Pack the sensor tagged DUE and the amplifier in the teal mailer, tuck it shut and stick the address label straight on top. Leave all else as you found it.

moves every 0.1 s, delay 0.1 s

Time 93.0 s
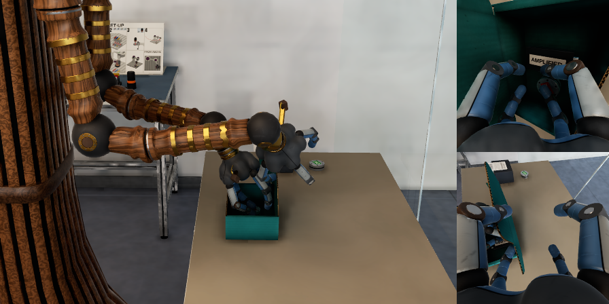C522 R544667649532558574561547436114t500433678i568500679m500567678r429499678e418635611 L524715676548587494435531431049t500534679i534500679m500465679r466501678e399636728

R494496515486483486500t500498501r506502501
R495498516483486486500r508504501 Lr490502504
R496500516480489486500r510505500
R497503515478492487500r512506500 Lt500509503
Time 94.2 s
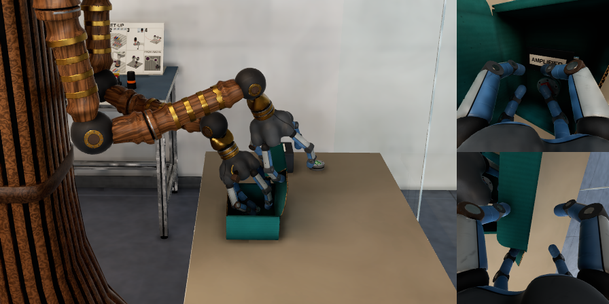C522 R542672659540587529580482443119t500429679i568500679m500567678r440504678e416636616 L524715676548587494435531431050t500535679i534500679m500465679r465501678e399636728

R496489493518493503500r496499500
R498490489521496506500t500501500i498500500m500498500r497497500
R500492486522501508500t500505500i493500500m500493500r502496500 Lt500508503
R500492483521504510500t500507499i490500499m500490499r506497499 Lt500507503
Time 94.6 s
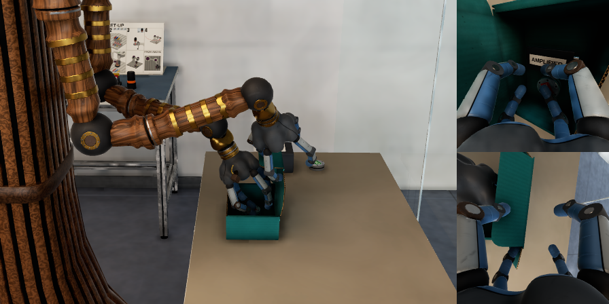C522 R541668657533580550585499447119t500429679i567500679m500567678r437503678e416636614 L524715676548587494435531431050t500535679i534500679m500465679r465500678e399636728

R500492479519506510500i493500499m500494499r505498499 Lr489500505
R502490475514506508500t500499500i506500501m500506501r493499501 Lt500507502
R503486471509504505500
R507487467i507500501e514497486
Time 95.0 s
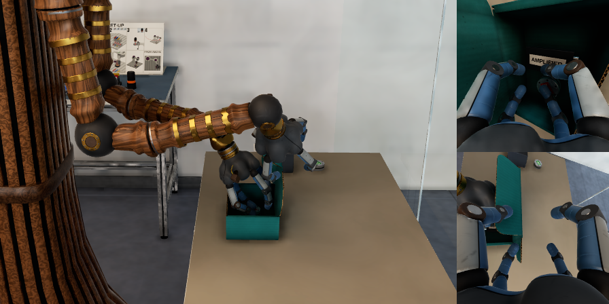C522 R541663646528566569578526443110t500434679i563500679m500563679r437500678e419635611 L523715676548587494435531431050t500535679i534500679m500465679r466500679e399636728

R511492465499500500500t500501500i498500500m500499500r501500500 Lt500506502r488501504
R514498466495498498500t500505500i495500500m500495500r505500500
R514504474493496495500 Lt500505502
R513508482489494493500t500505500i495500500m500495500r505500500
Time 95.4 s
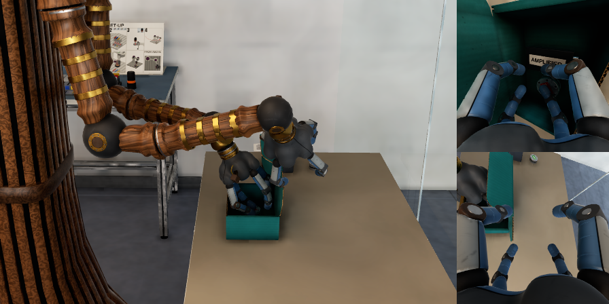C522 R547661631528568568579524444109t500435679i564500679m500564679r436500679e426633605 L523715676548587495435531431051t500536679i534500679m500465679r466500679e399637728

R511509489487494492500t500501500i497500500m500497500r502500500
R510514492487494493500t500506499i490500498m500491498r509500498 Lt500505502r487502504
R509521493489495494500t500502500i499500500m500499500r502500500 Lt500504502
R508529493492497495500i501500500
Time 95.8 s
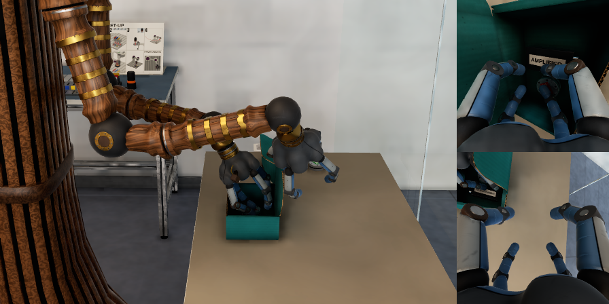C522 R552667625530576558586505449097t500440678i557500678m500557678r442500678e430632603 L523715676548587495435531431050t500535679i534500679m500465679r466500679e399637728

R505538493496499497500
R502541495498500499500
R498540497 Lt500504502
R492531500 Lr487503503
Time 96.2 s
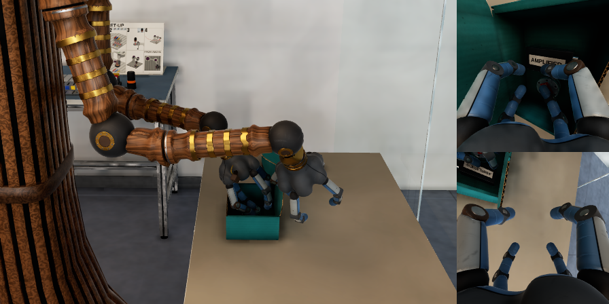C522 R554684622531578555587500452100t500440679i559500679m500560679r441500679e430632603 L523715676548587494435531431050t500535679i534500679m500465679r466499679e399637728

R486520504
R481510507
R478504509 Lr487503504
R478501511
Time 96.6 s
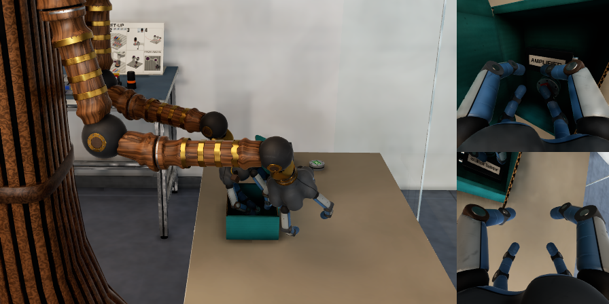C522 R548692623531578555587499451098t500442679i559500679m500560679r441500679e425634605 L523715675548587494435531431049t500534679i534500679m500465679r465499678e399637728

R479500515
R481499518
R482499520t500497501 Lt500504501r488504504
R485499521t500497501
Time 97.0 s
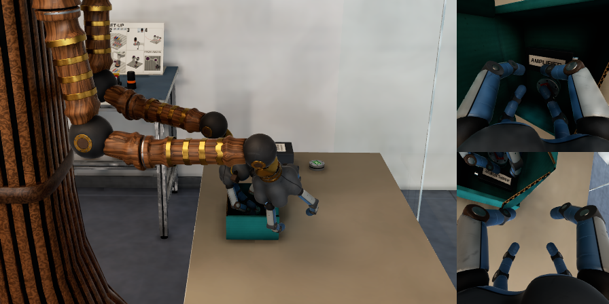C522 R539692629531578554587499451098t500442679i559500679m500560679r441500679e416636610 L523715675548587494435531431049t500534679i534500679m500465679r465499678e399637728

R488498520
R491497517t500496500
R494498512
R497498507 Lr488504505
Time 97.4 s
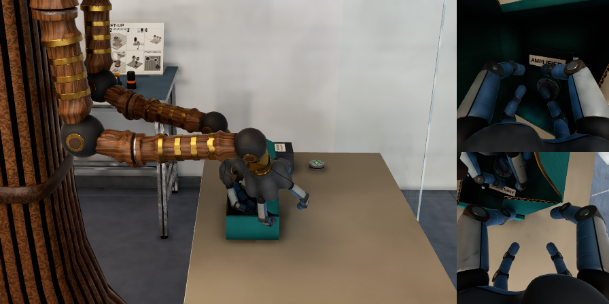C522 R535692637531578554587499451099t500441679i559500679m500560679r441500679e410636613 L523715676548587494435532431050t500535679i534500679m500465679r465499678e399637728

hold
hold
R501500497
R504500490 L498505502
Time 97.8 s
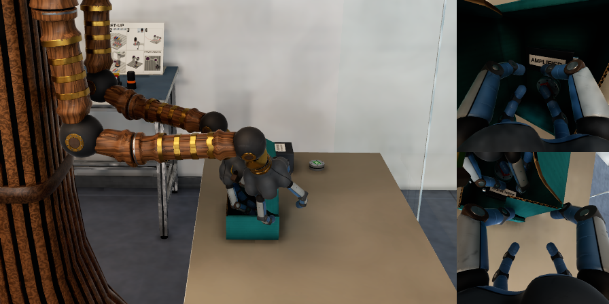C522 R535692637531578554587499451100t500440679i559500679m500560679r441500679e409636613 L523715676548587495435532431050t500535679i534500679m500465679r465500679e399637728

R508499481 L498501502r487505504
R512497475500499499500 L497495502
R514491474499497498500 L495485502t500500501
R513485478498495497500t500502500i497500500m500497500r503500500 L491475503499500500500t500498500r492502502
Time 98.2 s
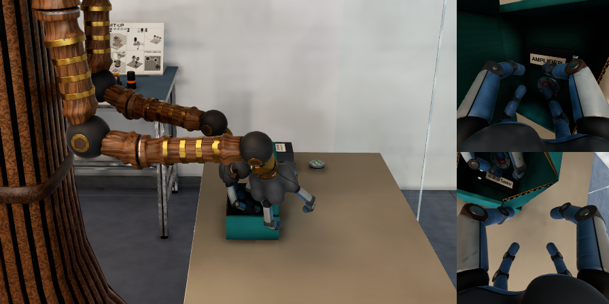C522 R539691628531578555588498452102t500438679i559500679m500560679r441500679e414636611 L523713676548588495435531431053t500538680i534500679m500465679r458503682e398637728

R508480489497492495500t500508500i491500500m500491500r509500500 L485468508498502500500t500497499r505498498
R503479499496491493500t500512500i490500500m500494500r505500500 L479468515498504500500t500500499i503500500m500497500r508496497
R501482503496493494500t500510500i495500500m500494500r505500500 L477471526498505500500t500507499i509500500m500492500r502496497
R500488504497495496500i496500500m500495500r504500500 L477475535497507500500t500513500i514500500m500487500r493498498
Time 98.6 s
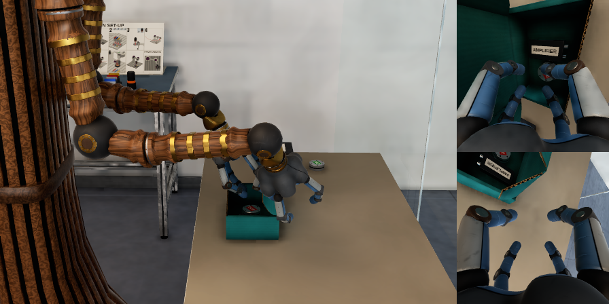C522 R543683624531578555592489463086t500448679i551500679m500553679r447500679e419635608 L516699680548587490432530433053t500536679i536500679m500464679r460501680e388635727

R500494503499497498500t500502499i495500499m500494499r506500499 L481480542495508500500t500511500m500489500
Rt500506498i488500497m500489497r512500497 L486485546495509500500
Rt500501500i500500501m500499500r501500500 L492489549495511500500
Rt500499501i503500501 L498492551494511501500
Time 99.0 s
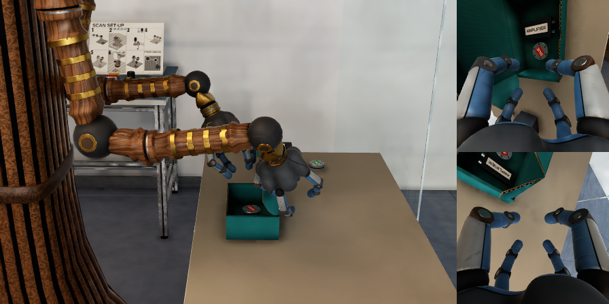C522 R543681624531578555593486467071t500454678i543500677m500544677r456500677e419635608 L509691698546586478424525441077t500549679i548500679m500452679r452500679e373632727

Rm500505501 L503495552493511501500
L508497552494512501500
Ri501500500 L516498546494512501500
L524497537494512500500
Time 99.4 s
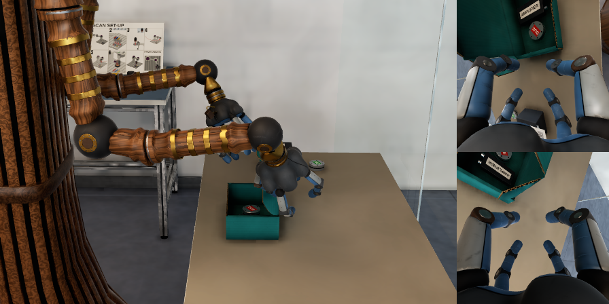C522 R543681625531578555593486467077t500452679i548500679m500549679r452500679e419635608 L511689720540584462414520453078t500549679i549500679m500452679r451500679e378634730

R499499500 L535496525494511500500
L544495514495509501500
L547494506496508501500
L546492500496508500500
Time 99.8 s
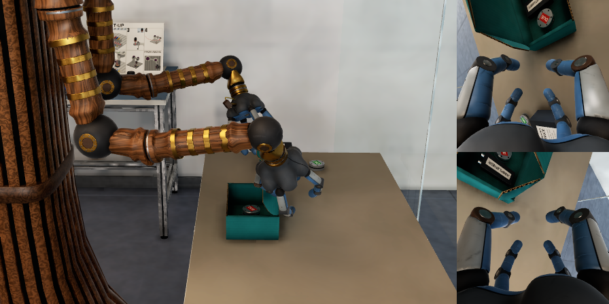C522 R543681625531578555593486467078t500452679i548500679m500549679r452500679e419635608 L528687729532580449407516466078t500549679i549500679m500452679r451500679e401637735

L539488491497506500500
L531486485499503500500
L520487484500501500500
L510490486
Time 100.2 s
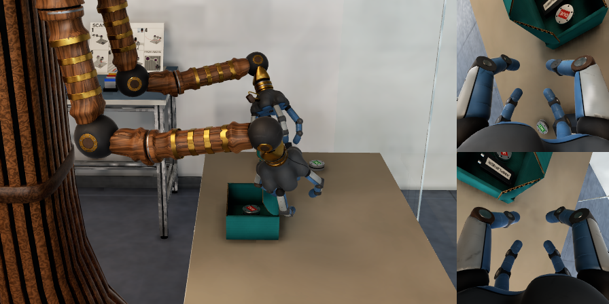C522 R543681625531578555593486467078t500452679i548500679m500549679r452500679e419635608 L544683724528578443405514473078t500549679i549500679m500452679r451500679e422635739

L503494492
L500498497
hold
hold
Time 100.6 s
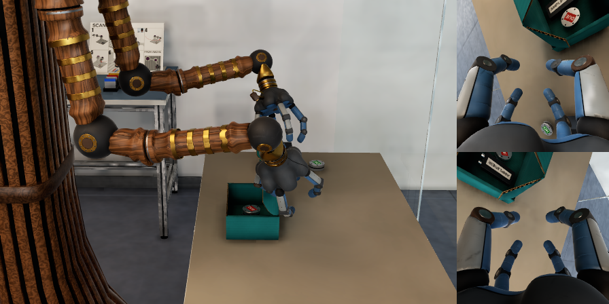C522 R543681625531578555593486467078t500452679i548500679m500549679r452500679e419635608 L546681721528578444405514473078t500549679i549500679m500452679r451500679e425635739

hold
hold
L499499501
L499499502
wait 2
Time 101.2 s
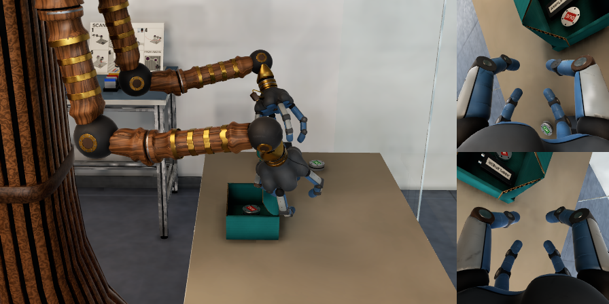C522 R543681625531578555593486467078t500452679i548500679m500549679r452500679e419635608 L546681722528578444405514472078t500549679i549500679m500452679r451500679e425635739

hold
R497500503 L497500497
R495500507 L494500494
R493500513 L491500489
R491500517500499500500 L489500485
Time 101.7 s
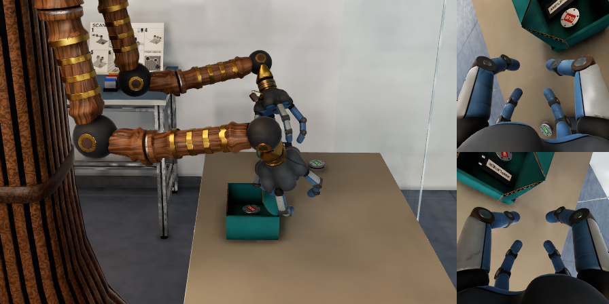C522 R542681626531578555593486467078t500452679i548500679m500549679r452500679e418635609 L545681720528578444405514473078t500549679i549500679m500452679r451500679e424635738

R490500520 L488500482
R490500521 L488501480
R491500519 L489500481
R491500517 L490500483
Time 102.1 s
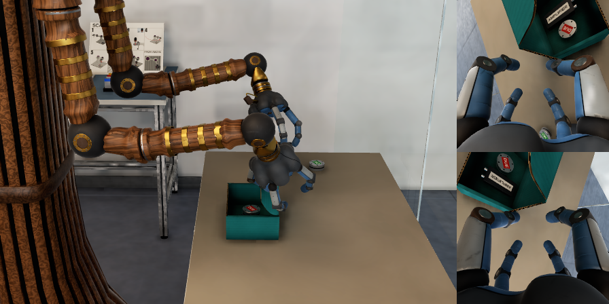C522 R538681635531578555594486467078t500452679i548500679m500549679r452500679e414636611 L540681713528578444405514472077t500549679i549500679m500452679r451500679e418636737

R491502515 L491501485
R490503512 L490503488
R486507509t500498501 L486507492
R482511506t500497501 L482510496
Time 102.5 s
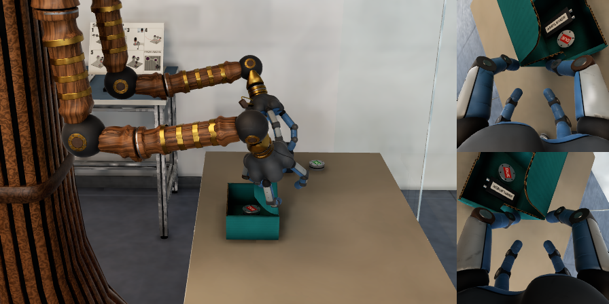C522 R535682641531578555594486468076t500453678i548500679m500549679r452500679e410636614 L536682707528578444405514473077t500548679i549500679m500452679r451500679e413636736

R480514503t500496501 L480514498
R480517501 L480517499t500503501
R482518500499501500500 L482518500500499499500
R484518500498501499500 L484518500502499499500
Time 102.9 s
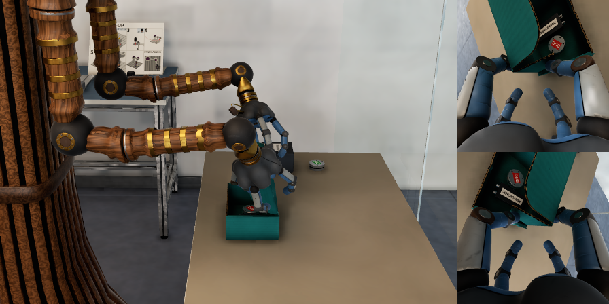C522 R527688643531578555594486468078t500451679i549501679m500549679r452500679e402637617 L529688706528578444405514473076t500547679i549500679m500452679r451500679e405637735

R486516501494501499500 L486516500506498499500
R487514501490502499500 L487513500510498498500t500502500
R488512500487503499500i499498500 L487512501513497498500t500502500
R488510500484503499500 L489510501516497499500i498502499
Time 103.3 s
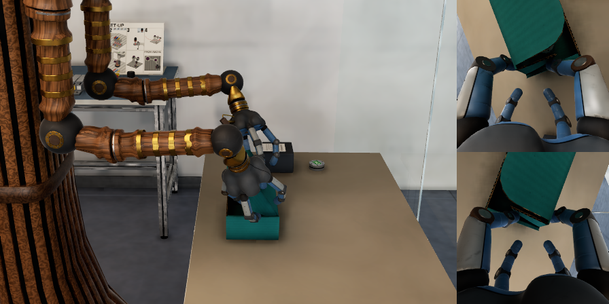C522 R521696642533582548593482467079t500451679i550501679m500549679r452500679e394637620 L523696706531581451406518472078t500549679i550499679m500452679r451500679e397637734

R490507499483503501500 L490507501517497501500
R491506499484502503500i498498499 L491506501516497502500
R494504499487502503500i497498499 L493505501513498502500t500499500
R496502499491502503500t500501500 L496502501509499502500i497502500
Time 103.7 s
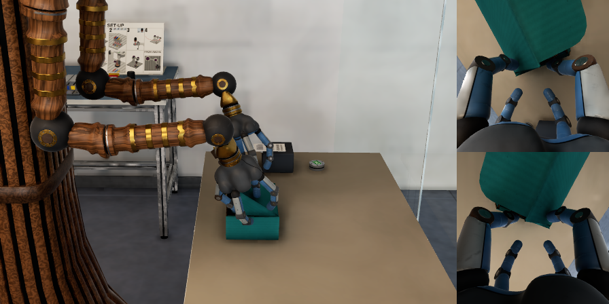C522 R516700641533591526592476469079t500450679i550500679m500549679r452500679e389636621 L518700707532591472407524473079t500550679i550499679m500452679r451500679e392636734

R501496498495501502500 L501496502505499502500i496502500
R506489498 L506489503503500501500
R511483493499500500500i499500500 L512483506
R514479488499499500500i501501500 L517481511
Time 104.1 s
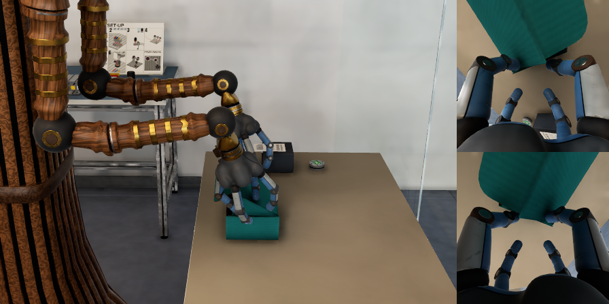C522 R517699640531593518592476469079t500451679i548499678m500549679r452500679e391636621 L518699708530593480407525474078t500549679i549500679m500452679r451500679e394636734

R512474482498497500500 L523484516498500502500
R507470479497495499500 L528490517496499503500i501499500
R499464484495491498500 L536498512494499505500
R492460491492487497500 L543505506492499507500i502499500
